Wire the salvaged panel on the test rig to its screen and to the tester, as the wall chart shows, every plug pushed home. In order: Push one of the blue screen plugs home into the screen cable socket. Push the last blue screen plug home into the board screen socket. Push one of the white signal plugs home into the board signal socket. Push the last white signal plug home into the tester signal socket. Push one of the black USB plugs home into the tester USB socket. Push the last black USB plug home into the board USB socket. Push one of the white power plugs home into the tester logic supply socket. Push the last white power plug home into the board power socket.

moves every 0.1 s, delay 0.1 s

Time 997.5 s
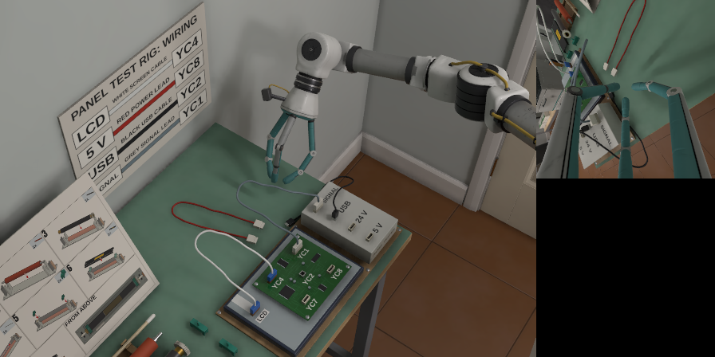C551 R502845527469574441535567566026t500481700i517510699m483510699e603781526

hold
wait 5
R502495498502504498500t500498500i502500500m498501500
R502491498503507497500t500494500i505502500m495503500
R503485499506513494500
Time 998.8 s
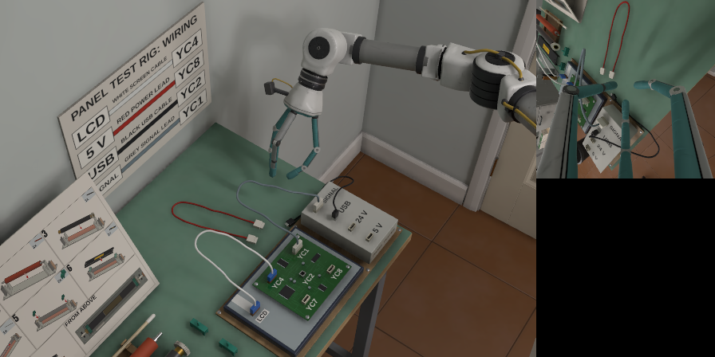C551 R503839528466583456555555562038t500475700i522512699m478513699e613774531

R503476499511521490500e510472508
R503477499511521490500
R503477498510521490500
R502477497510521490500
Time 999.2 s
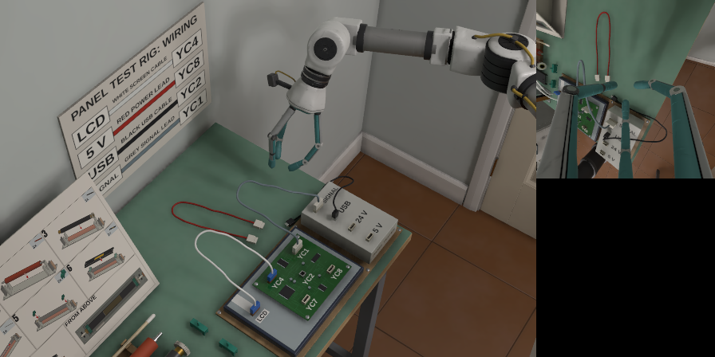C551 R504833529468591474574541553038t500475700i522512699m478513699e616765533

R501479495509521489500
R501481491507522489500
R500484487504523489500
R500486484502523490500
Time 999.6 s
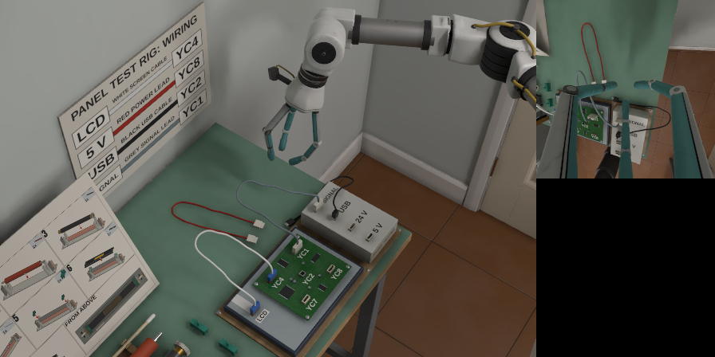C551 R505827529474596488589528536038t500475700i522512699m478513699e613759533

R499487483502523490500
R499487482501523490500
R499488481501523490500
R499487481501524490500
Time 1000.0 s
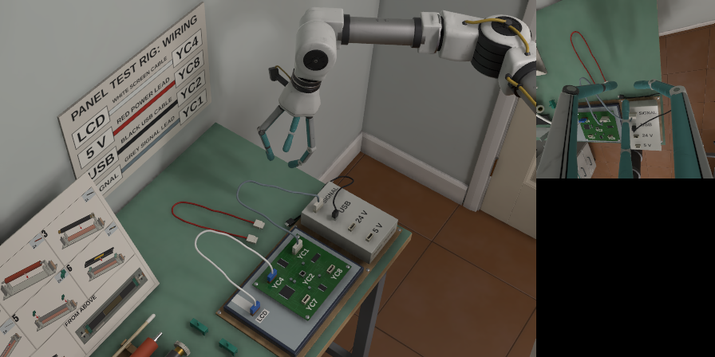C551 R505824524483598494597518513038t500475700i522512699m478513699e607755531

R499488482501524490500
R498488482502524490500
R499489482502524490500
R498489482501523490500
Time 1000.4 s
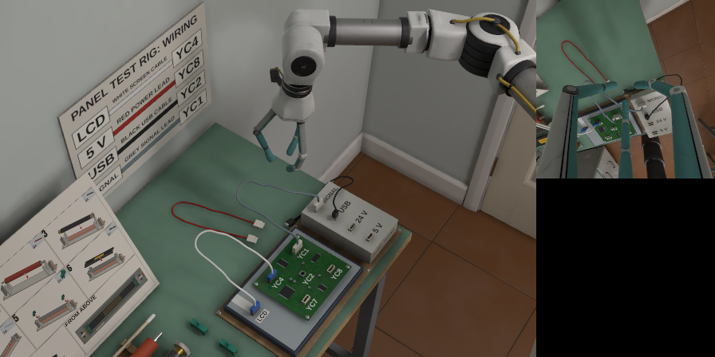C551 R505821519492600499599508487038t500475700i522512699m478513699e599752528

R499491482501523490500
R499495482499524491500
R500500482499524492500
R500504482498524493500
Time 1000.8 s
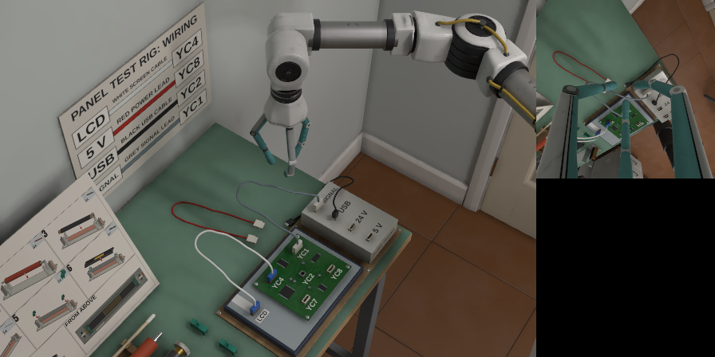C551 R505819514502600499593498462038t500475700i522512699m478513699e592750525

R501506483497524494500
R500506485497521495500
R501504488498517496500
R501502492499510497500
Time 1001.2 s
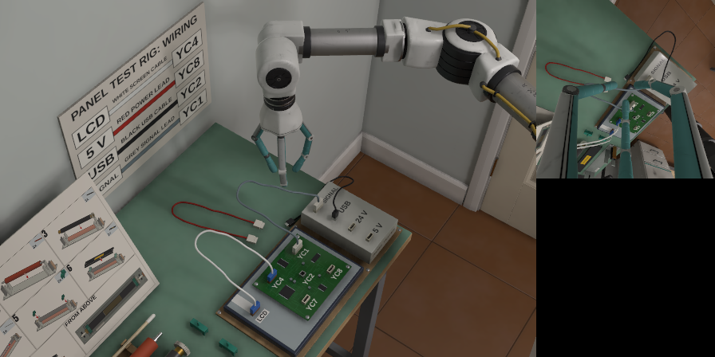C551 R505821509507600495581491442038t500475700i522512699m478513699e589752523

hold
hold
hold
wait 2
R500499498
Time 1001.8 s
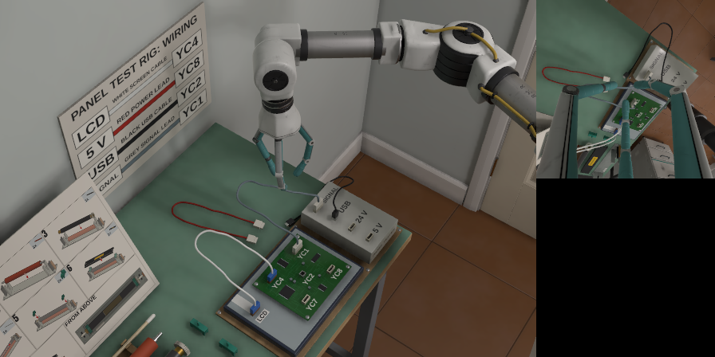C551 R505822508508599494578490439038t500475700i522512699m478513699e588752523

hold
R500499499
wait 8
R501503497500499501500t500502500i498499500m502499500
R501509496501497502500t500504499i496498499m504498499
R501517495502494504500t500508498i491495498m509495498e506505504
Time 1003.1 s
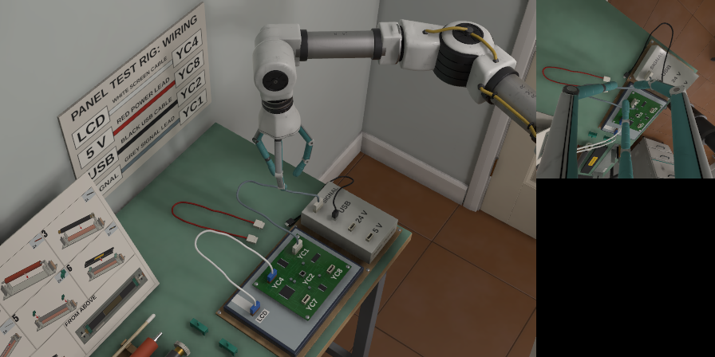C551 R505823508508600494579490439034t500477700i520511699m480512699e588752523

R501524494503492505500t500501500i500500501m501500500
R501530495503493505500t500498501i502501501m498501501
R502536496t500496501
R502539498
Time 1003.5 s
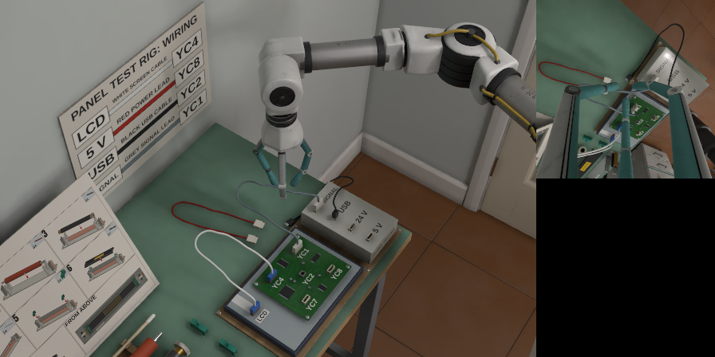C551 R505832507503600497583496445032t500478700i519511699m481511699e590755524

R502541498
R502539499
R502537498
R502533498
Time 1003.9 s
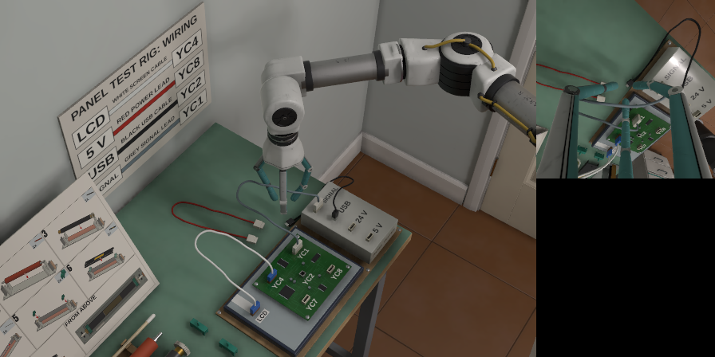C551 R505844507503600497584496445033t500477700i520511699m481511699e590761524

R502531498
R502525498
R502519498
R501511498
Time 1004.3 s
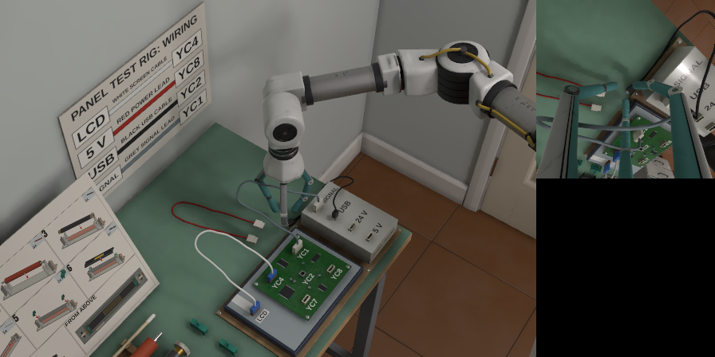C551 R506853507503600497584496445033t500477700i520511699m481511699e590765523

hold
hold
hold
hold
hold
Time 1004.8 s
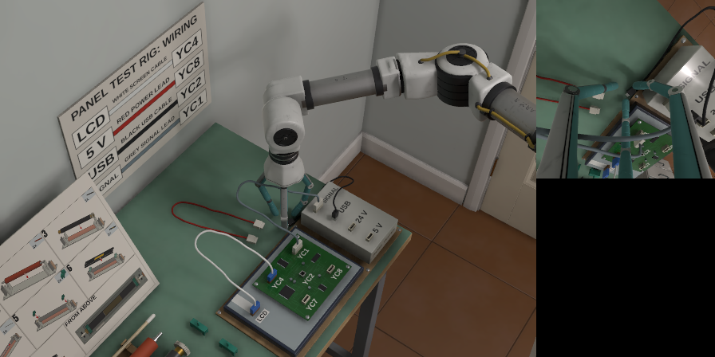C551 R506855507503600498584496445033t500477700i520511699m481511699e590766523

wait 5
R500500499
R500501499
R501503499
R501503499501500500500
R501503499
R501502499
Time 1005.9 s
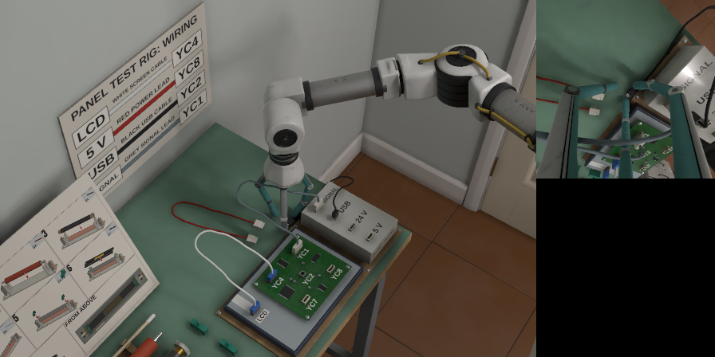C551 R506856507503600498584496445033t500477700i520511699m481511699e590767523

R500502499
hold
hold
R501499498
